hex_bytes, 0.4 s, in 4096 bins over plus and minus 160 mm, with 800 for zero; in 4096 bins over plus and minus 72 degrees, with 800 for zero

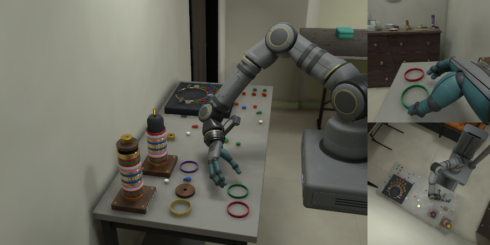R 109 667 892, 54 67 -51, -61 -10 -79, 68, tips 13 -1 104, 18 80 105, 3 80 106. Base. Camera 709, -2 48 88, 100 4 0

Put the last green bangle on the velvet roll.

7E97F297D80080080025F800800800800800800800800800800800800
